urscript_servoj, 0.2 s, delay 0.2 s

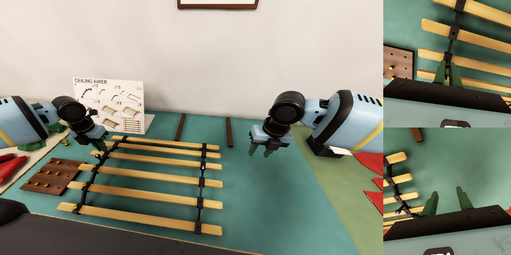R joints 115 43 -96 105 91 -85 61, 486 -201 157, 0 0 -100, 1 -100 0, 44. L joints 115 74 -104 102 89 -78 30, 452 443 113, 0 -2 -100, 3 -100 2, 11. Torso joints 446. Base. Head 8 44. Camera 173 12 563, 71 10 -69, 14 -99 0
servoj([2.0043, 0.7502, -1.6826, 1.8283, 1.5905, -1.4848, 1.0684]) # right
rq_move(152) # right
servoj([2.0046, 1.2886, -1.8111, 1.7807, 1.5611, -1.3693, 0.5227]) # left
rq_move(229) # left
set_torso([0.446])
set_base([0.000, 0.000, 0.0000])
set_head([0.1395, 0.7669])

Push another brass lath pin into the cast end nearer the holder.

servoj([1.9869, 1.2819, -1.8145, 1.7711, 1.5541, -1.3497, 0.5205]) # left
rq_move(255) # left
set_head([0.1425, 0.7654])
